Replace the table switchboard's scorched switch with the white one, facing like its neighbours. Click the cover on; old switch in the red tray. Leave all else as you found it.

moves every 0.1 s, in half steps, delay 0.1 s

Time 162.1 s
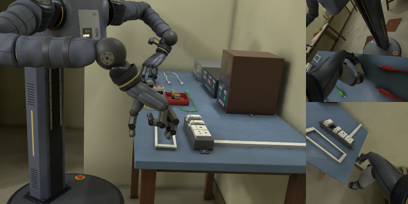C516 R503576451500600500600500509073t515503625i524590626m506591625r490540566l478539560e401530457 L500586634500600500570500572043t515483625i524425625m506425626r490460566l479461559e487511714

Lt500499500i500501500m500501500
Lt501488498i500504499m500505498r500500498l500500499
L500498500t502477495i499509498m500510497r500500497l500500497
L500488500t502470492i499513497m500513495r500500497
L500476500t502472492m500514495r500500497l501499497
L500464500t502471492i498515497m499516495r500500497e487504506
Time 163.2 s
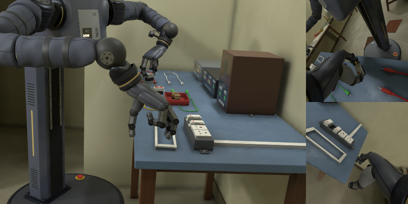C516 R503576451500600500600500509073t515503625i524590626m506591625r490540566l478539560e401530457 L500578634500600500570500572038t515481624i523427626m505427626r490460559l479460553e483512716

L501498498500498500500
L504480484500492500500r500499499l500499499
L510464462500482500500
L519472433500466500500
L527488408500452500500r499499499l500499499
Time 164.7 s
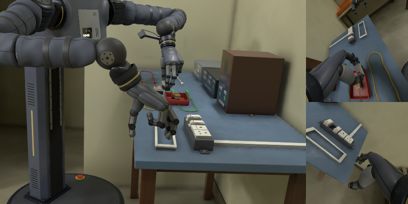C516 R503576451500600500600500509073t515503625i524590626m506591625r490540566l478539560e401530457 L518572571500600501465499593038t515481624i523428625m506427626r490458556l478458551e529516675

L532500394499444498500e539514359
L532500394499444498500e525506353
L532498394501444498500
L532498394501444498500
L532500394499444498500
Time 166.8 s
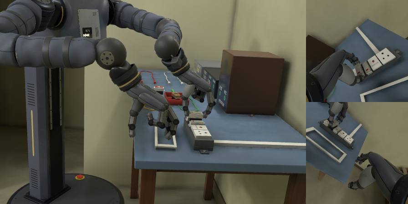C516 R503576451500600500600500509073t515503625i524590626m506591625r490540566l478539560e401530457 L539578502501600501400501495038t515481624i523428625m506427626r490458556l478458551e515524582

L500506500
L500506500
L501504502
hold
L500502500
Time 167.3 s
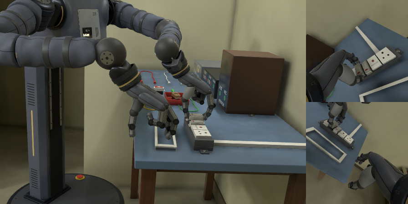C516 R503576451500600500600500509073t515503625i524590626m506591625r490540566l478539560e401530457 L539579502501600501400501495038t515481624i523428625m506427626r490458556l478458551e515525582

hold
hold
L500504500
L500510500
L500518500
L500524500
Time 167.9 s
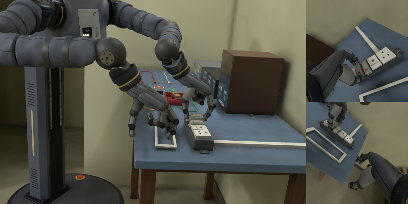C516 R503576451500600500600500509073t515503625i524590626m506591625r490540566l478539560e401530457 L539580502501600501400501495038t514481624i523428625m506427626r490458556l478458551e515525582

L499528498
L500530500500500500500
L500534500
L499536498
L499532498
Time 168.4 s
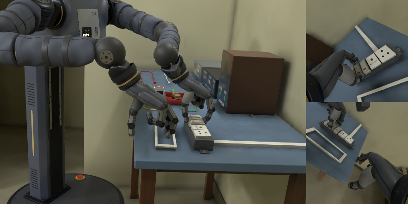C516 R503576452500600500600500509073t515503625i524590626m506591625r490540566l478539560e401530457 L539583502502600500400502495038t514481624i523428625m505428625r490458556l478458551e514527581

hold
L500526500
L500516500
L500508500
L500500500
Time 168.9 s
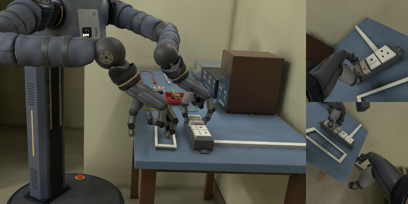C516 R503576452500600500600500509073t515503625i524590626m506591625r490540566l478539560e401530457 L539583502502600501400502495038t514481624i523428625m505427625r490458556l478458551e514527581

L499496498
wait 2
Lt502478495i499510498m500511496r500499500
Lt501494499i500503499m500503499r500499500
Lt500501500i500499500m500499500r500501500
Lt500502500i500498500m500498500r500501500
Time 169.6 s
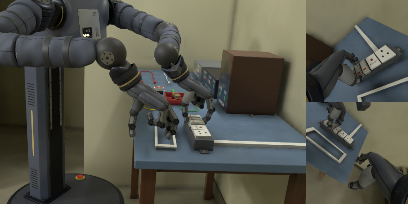C516 R503576451500600500600500509073t515503625i524590626m506591625r490540566l478539560e401530457 L539583502501600501400501495040t514482624i523427625m505427626r490457556l478458551e514527581

L500498500t500503500i500497500m500497500
Lt500504500i500496500m500495500l500500501
Lt501503500i500496500r500502503l500501501
Lt501501500m501497500r500501506l501502505
L499494502t501503500i500495500m501496500r500501505l501502506
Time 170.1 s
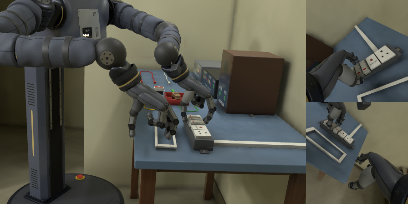C516 R503576451500600500600500509073t515503625i524590626m506591625r490540566l478539560e401530457 L539582502501600501400501495050t514487624i523422625m505421626r490460558l478459552e515527582

L496474509500502500500t500506500i500493500m501494500l500501504e515478508
L493456520500508500500t500505500r500500502l500500503e530472525
L488458539500520500500r500500502
R502498506t500499500 L482468555501532502500r500500502
R507502527500502500500t500506500i500497500m500496500l501500499 L480474563501536502500r500500502l501500501
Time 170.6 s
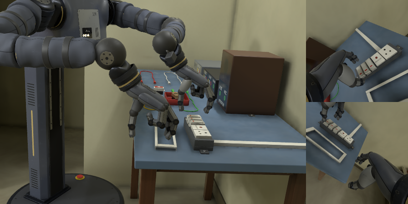C516 R503576451500600500600500509073t515503625i524590626m506591625r490540566l478539560e401530457 L536574508502600501400502506062t515492624i523415625m507415626r490460563l478460558e521523588

R515504550500504500500t500501500i500499500m500498500l501500500 L476476566501536502500r500500502
R521504571500504500500t500509500i500495500m500495500r500500499l500500499 L475476569501536502500r500500502l500501501
R525504586500506500500t500498500i500501500m500501500r500500501l500500501 L477476568501536502500l500501501e537480585
R527506594500506500500r500500501 L476478566501536502500
R527506594500506500500 L476478566501536502500
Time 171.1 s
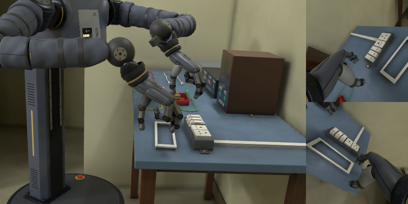C516 R508577469500600500600500505067t515507625i524588626m506588625r490540566l479539560e404532458 L530568526501600500408501539062t515492624i523415625m507415626r490460566l478461560e534519611

R527508592500506500500 L476478566501536502500
R523512585500506500500l500500499 L478478564501536502500
R517522562500504500500 L479480561501534502500
R510528537500502500500 L481482553501528502500
R504520514e507506504 L489490528500516500500
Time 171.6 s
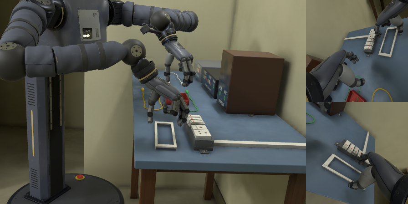C516 R514581490500600500600500500071t515504625i524589626m506590625r490540566l478539559e415539460 L524562544500600500426500567062t515492624i523415625m507415626r490460566l478461560e538517633

R501506502e502496499
hold
L500500500
R500502500
R500516500
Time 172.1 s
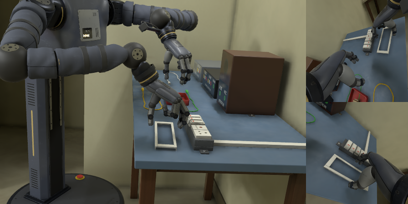C516 R515583491500600500600500500071t515504625i524589626m506590625r490540566l478539559e416539460 L523561546500600500429500570062t515492624i523415625m507415626r490460566l478461560e538516638

R499528498
R499532498
R500528500t500502500i500496500m500495500
R500518500
R500508500t500503500i500496500m500495500
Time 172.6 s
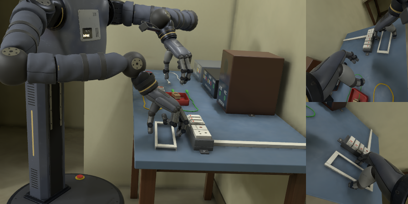C516 R515590490500600500600500500068t515504625i524587626m506587625r490540566l478539559e415542461 L523561546500600500429500570062t515492624i523415625m507415626r490460566l478461560e538516638

R500502500i500496500m500495500
Rt500502500i500495500m500495500
Rt500503500i500495500m500495500
Ri500495500m501495500
Rt500498500i500495500m501500500
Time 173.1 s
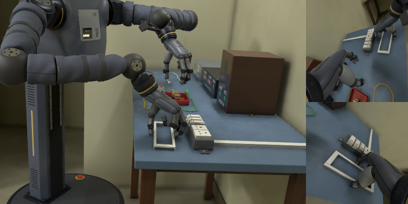C516 R515590490500600500600500500058t515507625i524580626m506580625r490540566l478539559e415542462 L523561546500600500429500570062t515492624i523415625m507415626r490460566l478461560e538516638

R500498500t500500499i500499500m500499500
R500488500t501513499i499496499m500495498r500500498l500500499
R500474500t501526497i499491498m499489497r500500497l501500497
R500460500t502530496i499487498m499486496r500500497
R498458501r500500497l501501497
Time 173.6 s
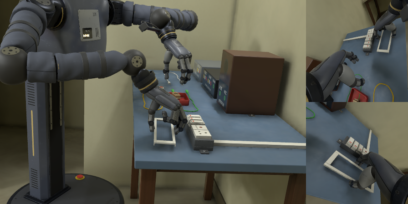C516 R515587490500600500600500500055t515509624i523578625m506578625r490540564l479539557e415541461 L523561546500600500429500570062t515492624i523415625m507415626r490460566l478461560e538516638

R500472500t502530495i499484497m500484496r500500497
Rr500500497l500501498
Rt501530495r500500497l500500498
hold
R501494502t501531495i499485498r500501497l500501498
R509474502
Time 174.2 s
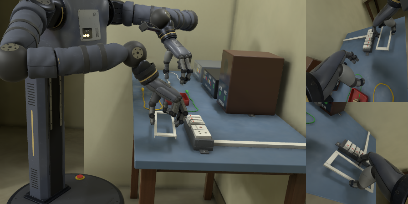C516 R515582490500600500600500500054t515509624i524578625m506578625r490540559l479540554e416539460 L523561546500600500429500570062t515492624i523415625m507415626r490460566l478461560e538516638

R525458501501498502500 L500500500
R561466504500496508500r499501499l500501499
R589484509500492515500
R600500510498490517500
R591510509498492515500r500501499l500500499
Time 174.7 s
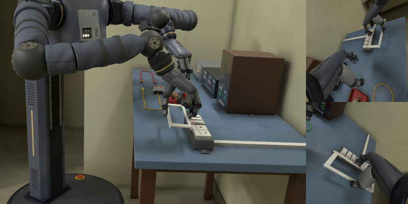C516 R527575491494600500600506504054t515509624i524577625m506578625r490542557l478542552e431538464 L523561546500600500429500570062t515492624i523415625m507415626r490460566l478461560e538516638

R559522505498496509500e565494532
R527528501e527500516
R508518498
R502508499
hold
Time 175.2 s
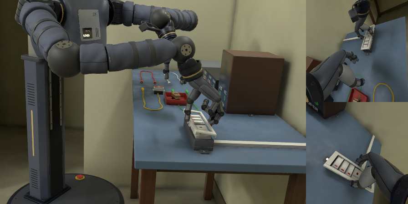C516 R540580492486599499599514508054t515509624i524577625m506578625r490543556l478542551e446537471 L523561546500600500429500570062t515492624i523415625m507415626r490460566l478461560e538516638

Rt503531494
hold
R500500500499502498500
R502502499
R502506499500502500500
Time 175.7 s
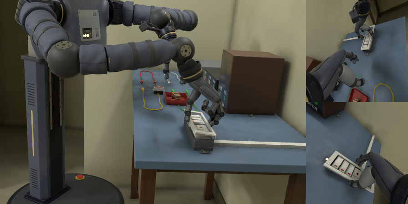C516 R541580492487599499599513507054t515509624i524578625m506578625r490543556l478542551e446537471 L523561546500600500429500570062t515492624i523415625m507415626r490460566l478461560e538516638

R501508502
R496506501
R492502500499500496500
R491504498498500486500
R494506500499500480500
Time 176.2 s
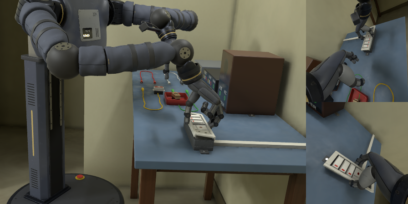C516 R540582492488599499599512506054t515509624i524578625m507578625r490543556l478542551e445538471 L523561546500600500429500570062t515492624i523415625m507415626r490460566l478461560e538516638

R496508501499500482500
R500508500499500490500
R502506501501500496500
hold
hold
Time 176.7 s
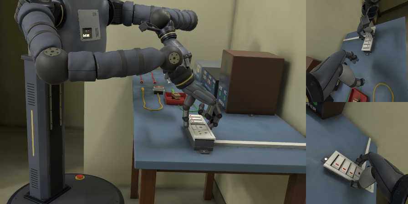C516 R540584492501600498600499506054t515509624i524577625m507578625r490543556l478542551e439542469 L523561546500600500429500570062t515492624i523415625m507415626r490460566l478461560e538516638

R500500500
R500506500t505543489i498479495m499479494
R500512500t505546487i497477494m499477493
R500516500t505547487
R500524500
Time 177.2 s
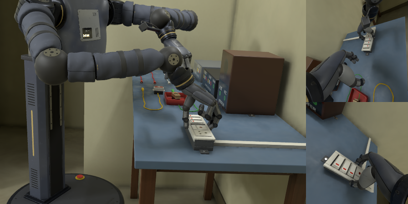C516 R540584492502600498600499506053t515509624i524577625m506577625r490543556l478542551e439542469 L523561546500600500429500570062t515492624i523415625m507415626r490460566l478461560e538516638

R500530500
R500534500
R500534500t505548487i499477495
R500530500
R498522501
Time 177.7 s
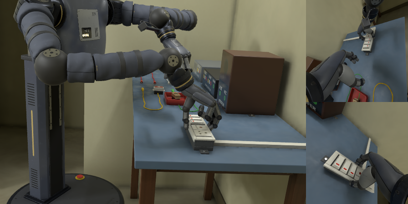C516 R540585492502600498600498506053t514508624i523576625m506576625r490543556l478542551e439543469 L522561546501600499429501570062t515492624i523415625m507415626r490460566l478461560e538516638

R498512501
R498502501
R498496501
R500496500
hold
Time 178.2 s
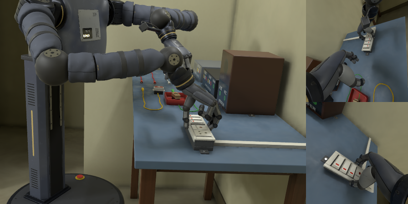C516 R540584492501600498600499506053t514509624i524576625m506577625r490543556l478542551e439542469 L523561546500600500429500570062t515492624i523415625m507415626r490460566l478461560e538516638

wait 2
Rt503537492i498483496m499483494
Rt501513499i499494499m500494498
Rt500499500i500501500m500501500
Rt500498500i500502500m500502500
Rt500497500i500503500m500503500
Rt500497500i500504500m500504500
Rt500497500i500508500m500508500r500500503l501498504
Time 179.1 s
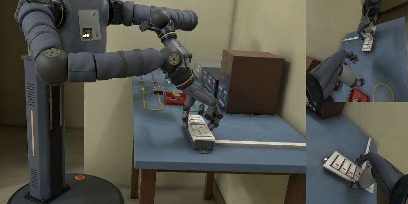C516 R540584492501600498600499506061t514504624i524580625m506580625r490543556l478542551e439542469 L523561546500600500429500570062t515492624i523415625m507415626r490460566l478461560e538516638

Rt501500500r500499504l500499503
R498496501t501500500i500506500m500506500r500498507l501498506
R498476501t500497500i500507500m500507500l500499503
R498452501i500506500r500501503l500500503
R493430506r500500502l500500502
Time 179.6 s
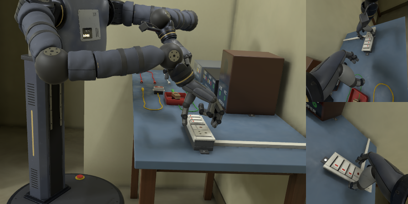C516 R540580492501600498600499506075t515501624i524591626m506591625r490541563l478539557e439541468 L523561546500600500429500570062t515492624i523415625m507415626r490460566l478461560e538516638

R487418512r500500502
R481414515l501500501e501460487
R478416518r500499501l501500501
R479432516
R485452512
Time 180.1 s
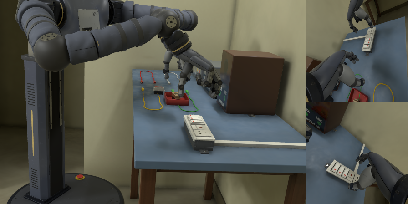C516 R536558496502600498600498506078t515500624i524593625m506593625r490540566l479539559e439532466 L523561546500600500429500570062t515492624i523415625m507415626r490460566l478461560e538516638

R493476506
hold
hold
hold
hold
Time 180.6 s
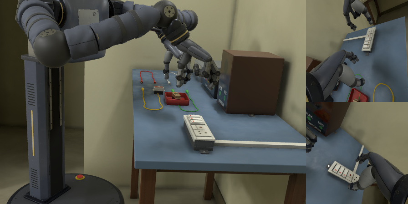C516 R534554497501600498600499506078t515500624i524593625m506593625r490540566l479539559e440530465 L523561546500600500429500570062t515492624i523415625m507415626r490460566l478461560e538516638

hold
hold
hold
hold
hold
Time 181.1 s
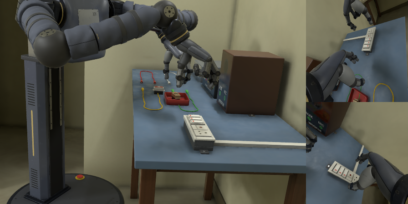C516 R535554497501600498600499506078t515500624i524593625m506593625r490540566l479539559e440530465 L523561546500600500429500570062t515492624i523415625m507415626r490460566l478461560e538516638

done
